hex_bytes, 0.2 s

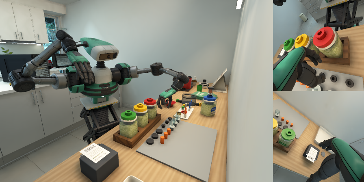R -259 125 672, -1 100 -1, 80 0 -60, 96, tips 15 -12 123, 21 106 124, 4 106 125, -13 107 122, -28 104 102. L 186 357 870, 0 100 0, 100 0 6, 33, tips 15 -23 124, 24 -72 125, 6 -71 125, -10 -40 66, -21 -40 59. Base. Camera 491, 0 27 96, 100 1 0

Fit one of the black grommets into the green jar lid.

8008008008008008000008008008008008008008008008008008008008008008007B886AA0F7F98086EF9B47FD8208028017E38008007E28018008008007FB80680E800800800
